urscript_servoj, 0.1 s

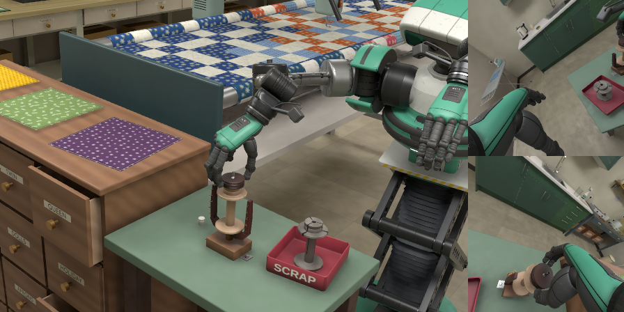R joints 102 43 -73 81 53 -90 61, 671 -266 184, 0 -1 -100, 88 -48 0, 55, tips 14 12 124, 24 82 125, 6 82 125, -10 40 66, -21 39 59. L joints 123 41 -76 105 79 -96 62, 525 103 308, 0 0 -100, -100 0 0, 96, tips 15 12 123, 21 -106 124, 4 -106 125, -13 -107 122, -28 -104 102. Torso joints 171. Base. Camera 1645 346 780, -76 -48 -43, -55 83 6
servoj([1.7788, 0.7444, -1.2680, 1.4197, 0.9232, -1.5764, 1.0667]) # right
rq_move(110) # right
set_thumb([0.014, 0.012, 0.124]) # right
set_index([0.024, 0.082, 0.125]) # right
set_middle([0.006, 0.082, 0.125]) # right
set_ring([-0.010, 0.040, 0.066]) # right
set_little([-0.021, 0.039, 0.059]) # right
servoj([2.1460, 0.7178, -1.3213, 1.8323, 1.3741, -1.6788, 1.0771]) # left
rq_move(0) # left
set_thumb([0.015, 0.012, 0.123]) # left
set_index([0.021, -0.106, 0.124]) # left
set_middle([0.004, -0.106, 0.125]) # left
set_ring([-0.013, -0.107, 0.122]) # left
set_little([-0.028, -0.104, 0.102]) # left
set_torso([0.171])
set_base([0.000, 0.000, 0.0000])

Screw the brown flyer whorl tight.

servoj([1.7551, 0.7942, -1.2349, 1.4447, 0.9890, -1.4772, 0.8804]) # right
set_index([0.024, 0.081, 0.125]) # right
set_base([0.000, 0.000, -0.0001])
